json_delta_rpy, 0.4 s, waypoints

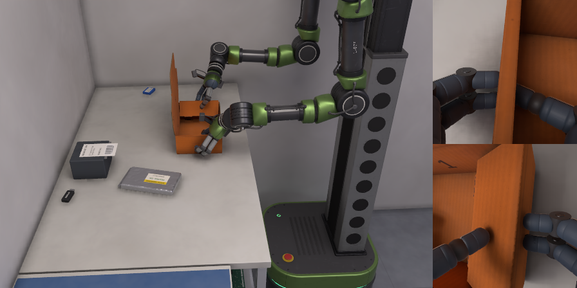R 504 -77 59, 42 38 -82, 18 -92 -34, 30, tips 0 -23 128, 12 24 130, -12 24 130. L 515 152 18, 66 2 -75, 2 -100 -1, 4, tips 0 10 128, 12 -11 129, -12 -11 130. Base. Camera 475 1486 892, -2 -84 -54, -100 3 -2

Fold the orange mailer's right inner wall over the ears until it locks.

{"right": {"position": {"x": -0.3, "y": -10.0, "z": -11.1}, "rotation": {"roll": -12.5, "pitch": -13.9, "yaw": -8.0}, "grip": 0.19, "thumb": {"thumb_x": 0.0, "thumb_y": 3.1, "thumb_z": -0.6}, "index": {"index_x": 0.0, "index_y": -3.0, "index_z": 0.0}, "middle": {"middle_x": 0.0, "middle_y": -3.0, "middle_z": 0.0}}, "left": {"position": {"x": -0.6, "y": -1.6, "z": -6.9}, "rotation": {"roll": -0.2, "pitch": -2.5, "yaw": -0.4}, "grip": 0.00, "thumb": {"thumb_x": 0.0, "thumb_y": -8.7, "thumb_z": -6.1}, "index": {"index_x": 0.0, "index_y": 7.5, "index_z": -3.9}, "middle": {"middle_x": 0.0, "middle_y": 8.3, "middle_z": -4.0}}}
